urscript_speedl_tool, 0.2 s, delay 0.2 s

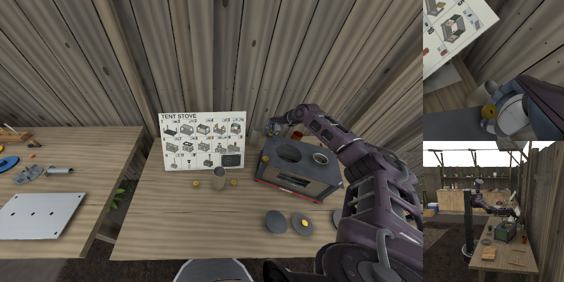R 295 473 513, 0 100 0, -38 0 92, 19, tips 13 23 104, 17 56 106, 4 54 105, -10 48 102, -23 49 92. Base. Head -12 46. Camera 1374, 0 72 70, 100 0 0

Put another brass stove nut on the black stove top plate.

speedl(in_tool([-0.054, 0.021, 0.000, 0.00, 0.00, 0.00]), a=5)
rq_move(174)
set_thumb([0.000, 0.000, 0.000])
set_index([0.000, 0.000, 0.000])
set_middle([0.000, 0.000, 0.000])
set_ring([0.000, 0.000, 0.000])
set_little([0.000, 0.000, 0.000])
set_base([0.000, 0.000, 0.00])
set_head([0.00, 0.00])
